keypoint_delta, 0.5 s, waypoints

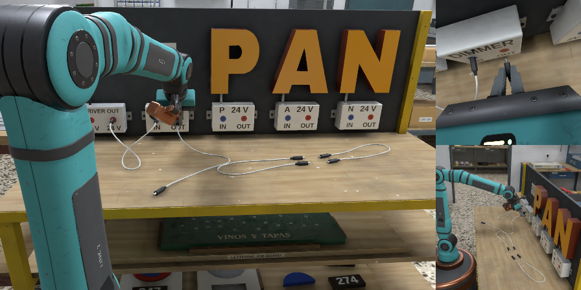R -124 356 1099, -4 85 53, 100 0 7, 11. Camera 440, 0 37 93, 100 -1 0

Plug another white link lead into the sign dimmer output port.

R499499521511501501489500499
